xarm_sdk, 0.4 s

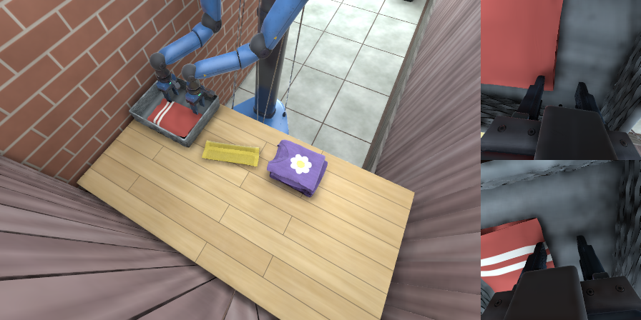R 420 -325 33, 4 0 -100, -100 1 -4, 50. L 423 -150 41, 7 0 -100, -100 1 -7, 50. Base. Camera 938 417 977, -35 -23 -91, -49 87 -3
right.set_servo_cartesian([420.3, -324.8, 33.2, -177.9, 0.0, -90.5])
right.set_gripper_position(451)
left.set_servo_cartesian([422.6, -150.2, 41.3, -176.3, 0.1, -90.6])
left.set_gripper_position(454)
base.move(0.0, 0.0, 0.0)

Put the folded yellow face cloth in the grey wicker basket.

right.set_servo_cartesian([412.9, -323.9, 52.0, -179.3, 0.0, -90.5])
left.set_servo_cartesian([419.0, -148.2, 58.1, -177.7, 0.1, -90.6])
base.move(0.0, 0.1, 0.0)
